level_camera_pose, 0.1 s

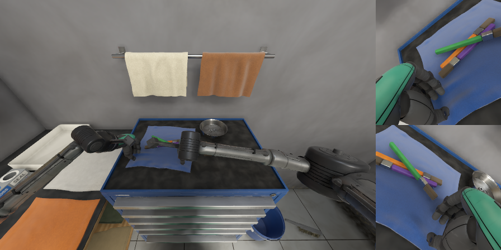R -19 425 325, -8 100 2, 8 -1 100, 22, tips 15 28 124, 21 65 125, 4 66 125, -13 66 122, -28 68 110. L -226 429 348, 10 100 0, -10 1 -100, 20, tips 15 -30 124, 21 -65 126, 4 -64 125, -13 -64 122, -28 -66 109. Base. Head 0 36. Camera 579, 0 61 79, 100 0 0
R495606331492600502508499600022t500500500i500500500m500500500r500500500l500500500 L444607337510600500490501400020t500500500i500500500m500500500r500500500l500500500 B500500500 E500500

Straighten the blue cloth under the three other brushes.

R494604334492600502508499600022i500501500m500501501 L444605338510600500490501400022t500502500m500499500r500498500l500498500 E499500
